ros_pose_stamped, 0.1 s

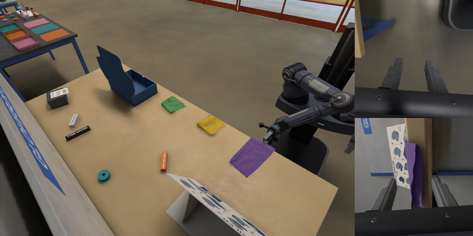R 575 -147 791, 98 -10 17, 17 -2 -98, 56. L 486 179 912, 0 0 -100, -100 9 0, 36. Base. Camera 1358 -26 1675, -52 -49 -70, -64 76 -6
right_pose: {position: {x: 0.5746, y: -0.1468, z: 0.7911}, orientation: {x: -0.429, y: 0.478, z: -0.569, w: 0.513}}
right_gripper: {position: 0.0556}
left_pose: {position: {x: 0.4862, y: 0.1787, z: 0.9115}, orientation: {x: 0.673, y: -0.740, z: 0.002, w: 0.001}}
left_gripper: {position: 0.0356}
base: {forward: 0.0000, left: 0.0000, turn_left: 0.000}

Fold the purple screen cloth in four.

right_pose: {position: {x: 0.5743, y: -0.1461, z: 0.7939}, orientation: {x: -0.429, y: 0.478, z: -0.569, w: 0.513}}
right_gripper: {position: 0.0436}
left_pose: {position: {x: 0.4862, y: 0.1788, z: 0.9115}, orientation: {x: 0.673, y: -0.740, z: 0.002, w: 0.001}}
